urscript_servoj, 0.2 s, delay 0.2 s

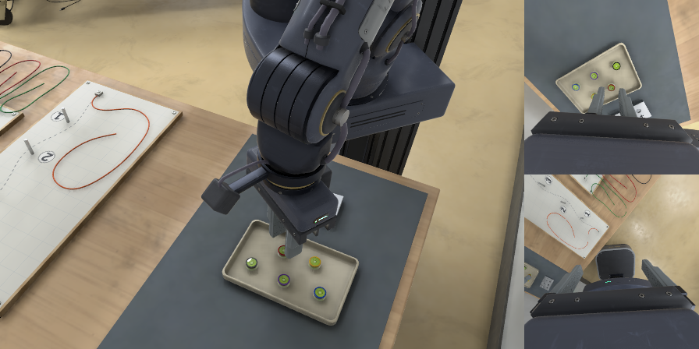R joints -41 34 -2 64 -14 94 39, 445 16 270, 0 0 -100, 0 -100 0, 110. L joints 27 8 -16 111 -16 48 -22, 298 466 39, 0 0 -100, 21 -98 0, 25. Torso joints 415. Camera 436 764 526, -22 -62 -75, -94 33 1
servoj([-0.7093, 0.5906, -0.0358, 1.1251, -0.2511, 1.6484, 0.6847]) # right
rq_move(0) # right
servoj([0.4759, 0.1414, -0.2869, 1.9386, -0.2820, 0.8444, -0.3827]) # left
rq_move(196) # left
set_torso([0.415])

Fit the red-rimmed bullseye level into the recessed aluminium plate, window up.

servoj([0.4882, 0.1780, -0.2929, 1.9547, -0.2759, 0.7877, -0.3890]) # left
